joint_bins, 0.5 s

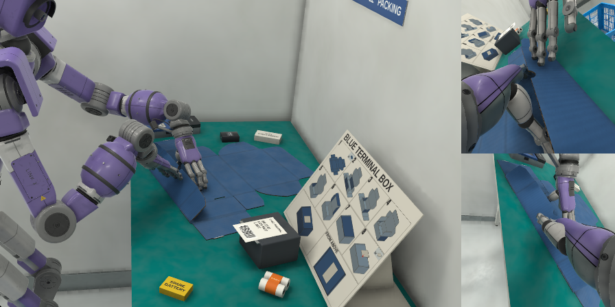R joints 40 13 -23 122 30 -101 -11, 411 -59 862, -9 -11 -99, 65 75 -14, 28, tips 55 104 74, 26 141 100, 5 154 102, -18 144 97. L joints 66 29 -45 84 71 -67 -42, 526 72 817, 1 -2 -100, -29 96 -2, 96, tips 15 37 106, 21 -130 107, 4 -130 108, -13 -131 104. Torso joints 434. Base. Camera 337 -1369 1646, 20 87 -45, 98 -19 6

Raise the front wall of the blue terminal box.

99 141 147 161 143 148 121 77 128 128 128 128 128 128 128 128 127 128 128 128 128 128 128 128 128 128 128 255 128 128 128 128 128 128 128 128 128 128 128 128 128 128 128 128
